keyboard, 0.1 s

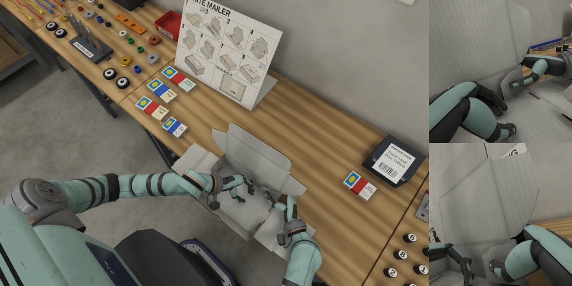R 106 788 240, -72 33 61, 54 -29 79, 8, tips 13 32 102, 18 54 104, 4 52 104. L 37 810 233, 46 82 -36, -72 10 -68, 23, tips 13 -21 105, 18 -57 105, 3 -57 105. Base. Camera 1678, -7 88 47, 100 8 0

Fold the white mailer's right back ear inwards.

R> x8 thumb 0 1 0 middle 0 -2 0 L> z6
